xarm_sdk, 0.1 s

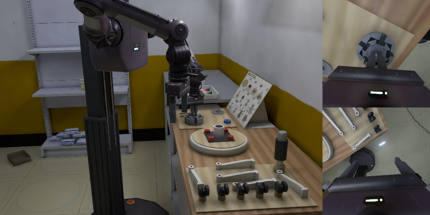R 442 -320 337, 0 0 -100, 0 -100 0, 110. L 261 459 63, 0 0 -100, -73 -68 0, 9. Base. Camera 798 -1302 693, -38 88 -30, 92 39 -3
right.set_servo_cartesian([442.4, -319.8, 337.4, 179.9, 0.1, 0.0])
right.set_gripper_position(850)
left.set_servo_cartesian([261.5, 459.4, 63.4, 179.8, 0.1, -47.0])
left.set_gripper_position(68)
base.move(0.0, 0.0, 0.0)

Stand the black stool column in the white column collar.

right.set_servo_cartesian([442.5, -319.8, 337.4, 179.9, 0.1, 0.0])
left.set_servo_cartesian([261.3, 459.4, 68.6, 179.7, 0.1, -47.0])
left.set_gripper_position(0)
base.move(0.0, -0.2, 0.0)
